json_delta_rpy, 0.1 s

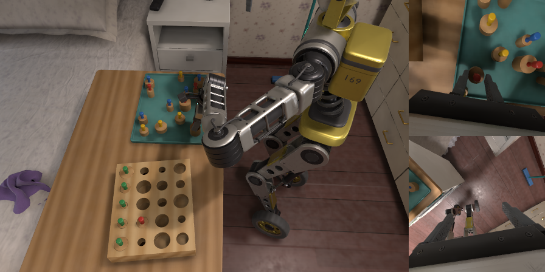R 379 -270 250, 0 0 -100, 0 -100 0, 110. L 366 277 62, 29 11 -95, 37 -93 0, 36. Base. Camera 13 878 923, 28 -53 -80, -89 -46 -1

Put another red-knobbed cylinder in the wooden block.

{"left": {"position": {"x": 0.0, "y": 0.0, "z": 0.4}, "grip": 0.00}}
